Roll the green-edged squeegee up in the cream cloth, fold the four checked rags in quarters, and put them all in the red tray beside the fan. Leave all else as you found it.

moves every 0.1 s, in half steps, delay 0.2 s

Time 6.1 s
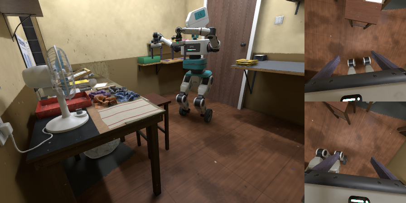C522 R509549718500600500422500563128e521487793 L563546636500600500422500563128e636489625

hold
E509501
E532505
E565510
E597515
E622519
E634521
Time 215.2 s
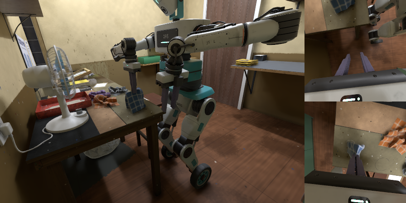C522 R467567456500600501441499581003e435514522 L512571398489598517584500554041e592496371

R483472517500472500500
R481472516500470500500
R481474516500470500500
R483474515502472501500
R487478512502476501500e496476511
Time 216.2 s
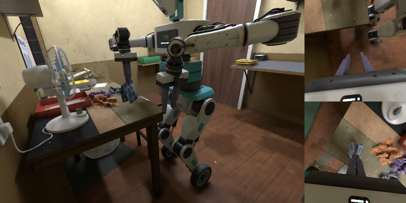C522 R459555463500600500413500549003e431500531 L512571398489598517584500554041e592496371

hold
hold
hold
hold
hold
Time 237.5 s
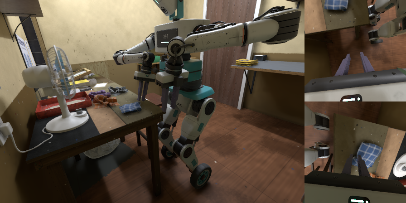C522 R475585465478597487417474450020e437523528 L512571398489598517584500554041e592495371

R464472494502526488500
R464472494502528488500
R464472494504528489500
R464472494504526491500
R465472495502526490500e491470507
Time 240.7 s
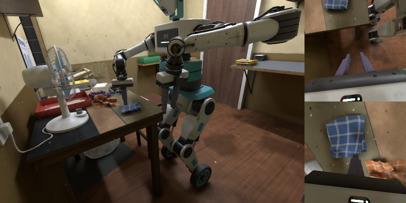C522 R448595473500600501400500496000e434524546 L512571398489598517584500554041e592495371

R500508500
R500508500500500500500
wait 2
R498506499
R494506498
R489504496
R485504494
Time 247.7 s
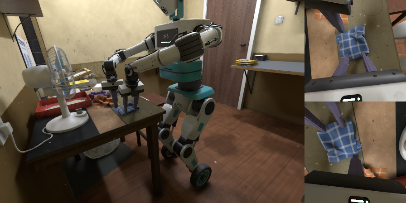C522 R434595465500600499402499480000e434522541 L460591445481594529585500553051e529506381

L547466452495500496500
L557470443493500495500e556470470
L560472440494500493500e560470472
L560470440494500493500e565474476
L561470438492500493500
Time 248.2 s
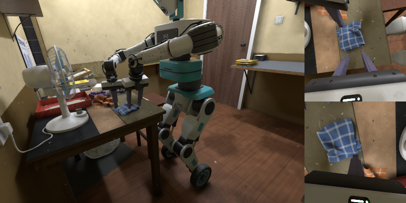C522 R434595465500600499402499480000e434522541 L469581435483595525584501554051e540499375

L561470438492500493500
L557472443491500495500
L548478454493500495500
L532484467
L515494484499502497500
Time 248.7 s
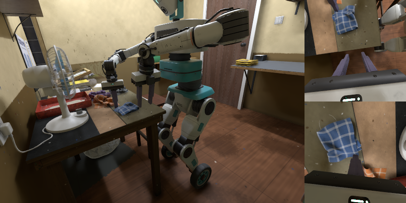C522 R434595465500600499402499480000e434522541 L486573419488597519584500554051e558494369

hold
L498500499
hold
R499504502
R499494502
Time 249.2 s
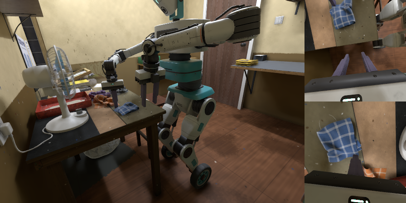C522 R434595465500600499402499480000e434522541 L490570414489598517585500553051e563493369

R499478502
R497460503502502501500
R493450506502506501500
R478444517497514501500
R464440531496524505500
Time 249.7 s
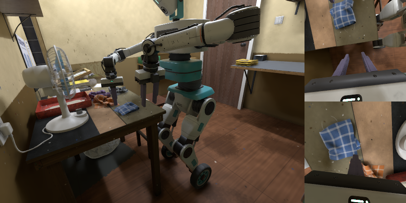C522 R433589466499600500402499481000e433520541 L490570414489598517585500553051e563493369

R458438537495528507500
R457442535493528506500
R452448535493528506500
R448456534493528508500
R441472531491526507500
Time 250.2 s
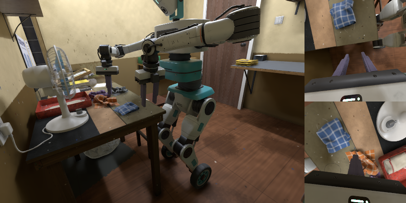C522 R423573474494600495400494505000e431514551 L490570414489598517585500553051e563493369

R433488530489526506500
R428494530489526506500e505488543
R430494531489526506500e505490536
R430494531487526506500
R430494531487526506500
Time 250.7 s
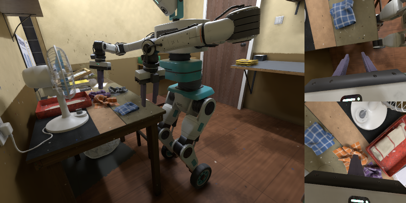C522 R406567483485598489405489530000e432510563 L490570414489598517585500553051e563493369

R428494530488526508500
R429492528488526508500
R428494530489526506500
R428494530489526506500
R428494532488526508500
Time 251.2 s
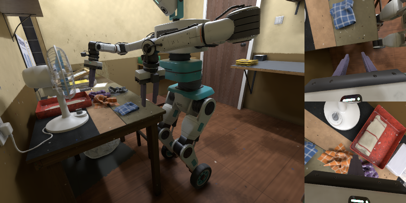C522 R386565492476595482417489554000e434510571 L490570414489598517585500553051e563493369

R428494530486526508500
R428502519487524506500
R426512508489520506500
R423524494488518508500e493508474
R421530487486516508500
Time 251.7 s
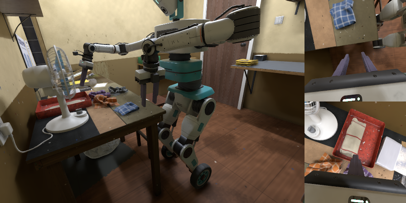C522 R366565499466591478432493573000e435511573 L490570414489598517585500553051e563493369

R421532482487516506500
R425534484487514506500
R441526486489512506500
R459518490493508506500
R479508494497504503500
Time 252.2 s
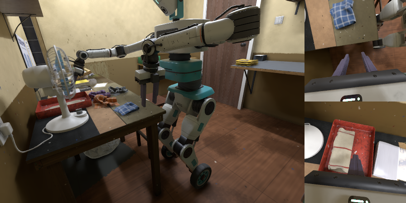C522 R345573496458587473444499583000e433514562 L490570414489598517585500553051e563493369

hold
hold
hold
hold
R494520493499500502500
R487540489
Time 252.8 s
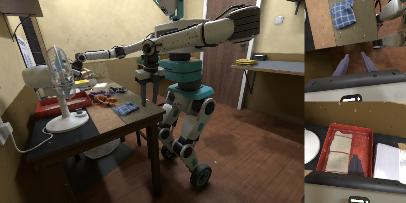C522 R342575495456585472447500585000e432516557 L490570414489598517585500553051e563493369

R485558483499500504500
R483564483
R488554487499500504500
R496536488
R504522491
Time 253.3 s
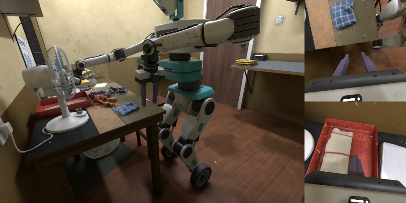C522 R338588491454584471447500585000e433520550 L490570414489598517585500553051e563493369

R507514488500500500500
R508506486
R510500485
R511498483
R510500485
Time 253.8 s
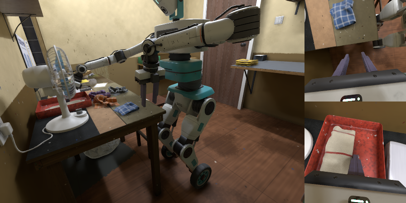C522 R339592488454584471447500585000e434523546 L490570414489598517585500553051e563493369

R511500483
R510500485
R508500486
R506500490
hold
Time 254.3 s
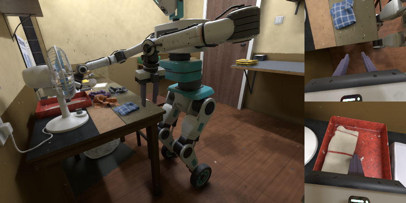C522 R342592484453584471447500585000e434523546 L490570414489598517585500553051e563493369

hold
hold
R499482513e495486519
R503460527
R516440532505496498500
R533432532508490495500
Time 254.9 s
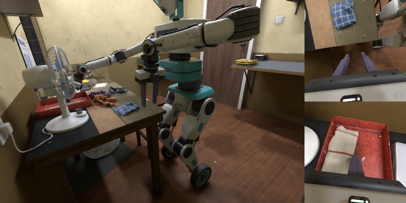C522 R343591483454584471447500585000e433522547 L490570414489598517585500553051e563493369

R540426530511488494500
R539430528511490494500
R524456516508492497500
R509486505
R502500501501500498500
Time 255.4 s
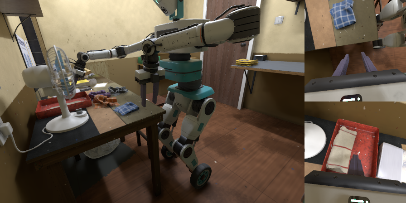C522 R350573492458587474441495580000e433515561 L490570414489598517585500553051e563493369

R500500500
R503500499500500500540
R516498498503494499540
R536498497507486498540
R553496495510480495540
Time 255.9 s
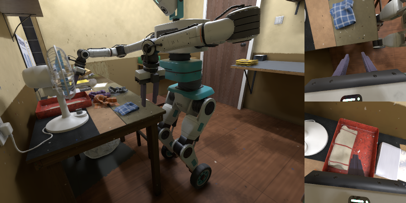C522 R352571492459588475440495580000e432514562 L490570414489598517585500553051e563493369

R567494494513476494540
R573492494515474495500e503486520
R574494492515474495500
R574494492515474495500
R574494492513474494500
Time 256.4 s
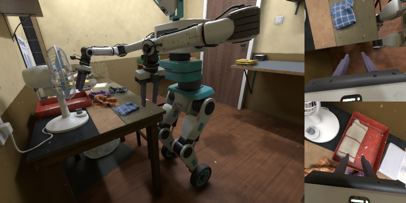C522 R367570491467591477426489566048e433512567 L490570414489598517585500553051e563493369

R573494494513474494500
R573494494516474493500
R573494494516474493500
R573492494513474494500
R572492496513474494500
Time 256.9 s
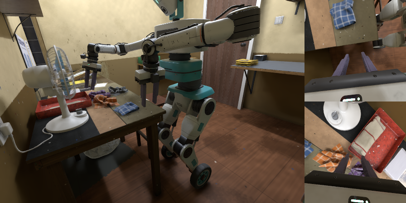C522 R387568489476595483411485544048e434510569 L490570414489598517585500553051e563493369

R573494494515474495500
R574502481513472494500e493496478
R572508470509472493500e492496471
R571512467507472492500
R571512467507472492500
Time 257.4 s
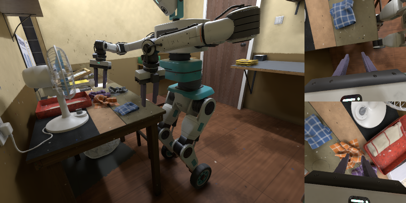C522 R407566487484598490403486518048e433509567 L490570414489598517585500553051e563493369

R571512467507472494500
R571512467507470494500
R571512467507472494500
R571512467507472494500
R572512468507472494500
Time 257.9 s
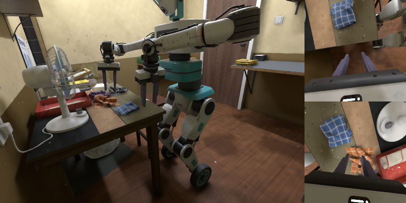C522 R427570477492599494401491490048e431511556 L490570414489598517585500553051e563493369

R570512469507472492500
R570514469507472492500
R568518468507472494500
R562534466503474497500
R554548465500480500500
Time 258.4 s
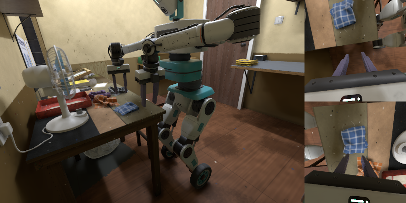C522 R446573468499600499407499463048e431514542 L490570414489598517585500553051e563493369

R541544473498486499500e510516468
R527530480498490499500
R513514490
R505506498500498500500
hold
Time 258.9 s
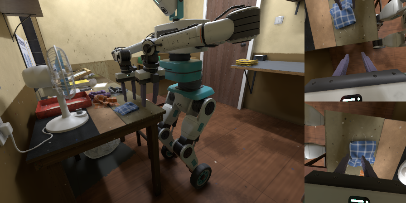C522 R459583461500600501415500448048e434518531 L490570414489598517585500553051e563493369

hold
hold
R506524502
R511548504
R509550505
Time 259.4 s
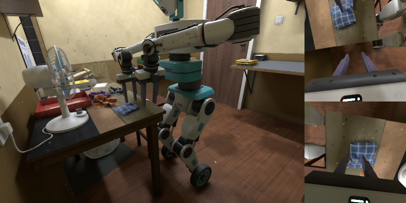C522 R460584460500600500415500447048e434519530 L490570414489598517585500553051e563493369

R502536501
R500520500
hold
hold
hold
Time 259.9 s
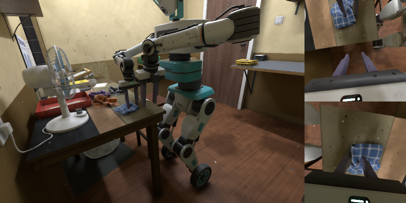C522 R461594461500600501415500447048e436524531 L490570414489598517585500553051e563493369

hold
R500504500
R500508500
R500508500
R502508501
hold
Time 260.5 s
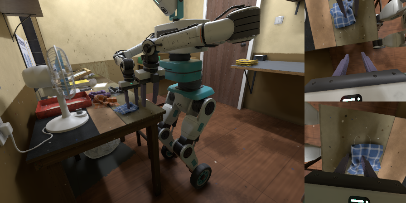C522 R461595461500600500415500447048e436524531 L490570414489598517585500553051e563493369

hold
hold
hold
hold
L500500500
R499508502
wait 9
R501506503
hold
hold
R502506501501500498495
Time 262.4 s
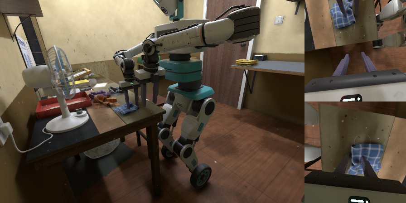C522 R461595461499600500415499447048e436524531 L490570414489598517585500553051e563493369

hold
hold
R501506503501500498495
hold
R501508503503500499495
hold
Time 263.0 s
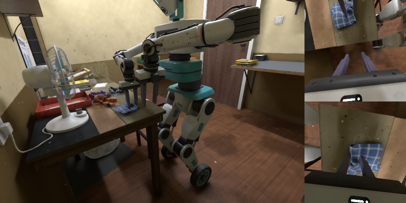C522 R461595461499600499415499447039e436524531 L490570414489598517585500553051e563493369

R501508503501500498495
hold
R501508503501500498495
hold
R501506503503500499495
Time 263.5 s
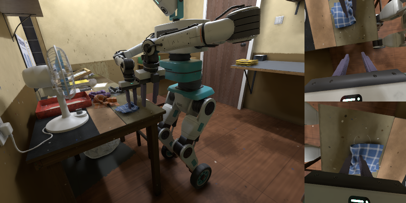C522 R461595461499600499415499447025e436524532 L490570414489598517585500553051e563493369

hold
R501508503501500498495
hold
R501508503501500498495
hold
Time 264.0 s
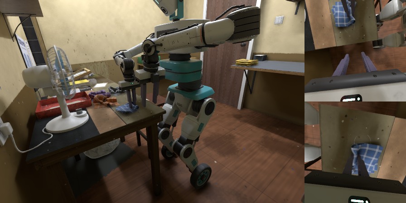C522 R461595461500600500415500447016e436524531 L490570414489598517585500553051e563493369

R500508500502500501496
hold
hold
R499510502
R499510502501500498496
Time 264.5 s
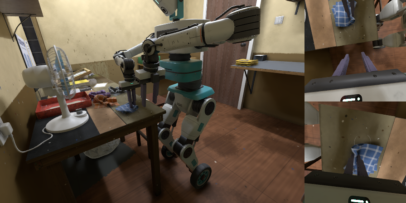C522 R462595461499600500416500446012e436524531 L490570414489598517585500553051e563493369

hold
R500508500
hold
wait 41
R497494501497500503500
R496480500495500509500
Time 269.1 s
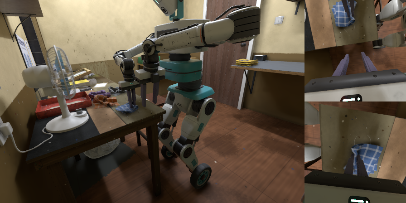C522 R461595461500600500416500446012e436524531 L490570414489598517585500553051e563493369

R491462496491502513497
R489448496490502515497
R484440496490500515500
R481438499493500512500
R478438502495500509500
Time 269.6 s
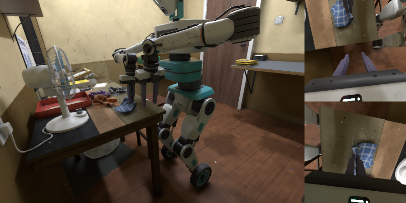C522 R460585460490599493416488447007e434521533 L490570414489598517585500553051e563493369

R475438503495500509500
R475436503496500509500
R473438504497500507500
R457452518495500507500
R439468535495500507500
